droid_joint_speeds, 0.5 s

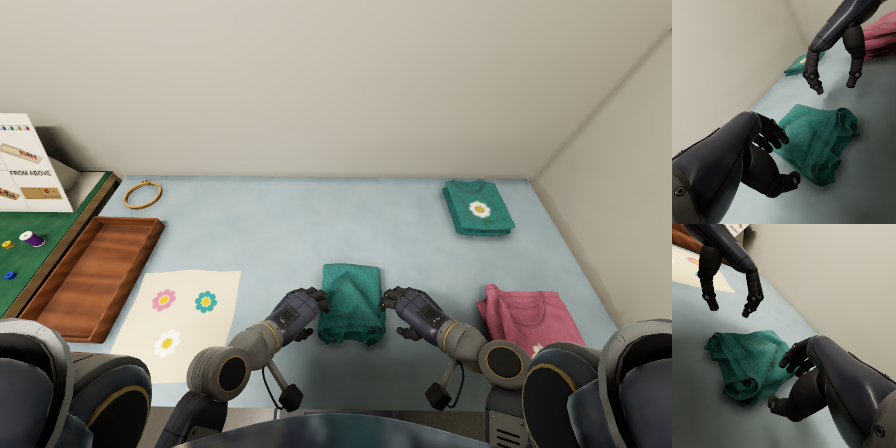R joints 15 -48 9 134 57 -65 -68, 248 -129 96, 17 24 -96, 79 54 27, 44, tips 15 17 125, 21 76 125, 4 76 126, -12 76 121, -28 79 109. L joints -3 -50 -12 134 27 -41 -40, 245 44 97, 16 -24 -96, -79 55 -27, 44, tips 15 -17 124, 21 -76 126, 4 -77 125, -13 -77 122, -27 -79 109. Torso joints 629. Base. Head 0 55. Camera 101 0 679, 57 0 -82, 0 -100 0

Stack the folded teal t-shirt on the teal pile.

[-0.18, 0.97, 0.12, -0.08, -0.43, -0.71, 0.75, 0.53, 0.000, 0.000, 0.000, 0.000, 0.000, 0.000, 0.000, 0.000, 0.000, 0.000, 0.000, 0.000, 0.000, 0.000, 0.000, 0.14, 0.95, 0.17, -0.03, -0.05, -1.05, 0.40, 0.54, 0.000, 0.000, 0.000, 0.000, 0.000, 0.000, 0.000, 0.000, 0.000, 0.000, 0.000, 0.000, 0.000, 0.000, 0.000, 0.000, 0.000, 0.000, 0.000, 0.00, 0.00]
